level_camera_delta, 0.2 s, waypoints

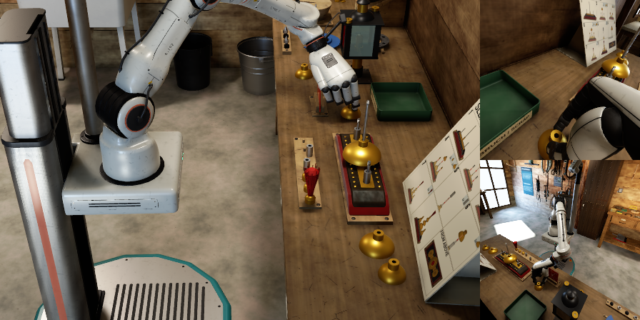R 327 996 1751, 34 93 12, 33 0 -94, 8, tips 21 45 176, 22 84 178, 9 65 89, -14 60 80, -31 59 72. Base. Camera 1040, -1 57 82, 100 1 0

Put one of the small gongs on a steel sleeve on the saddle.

R501481494500502500492t502515496i502486496m500500500r500500500l501500500 B500500500
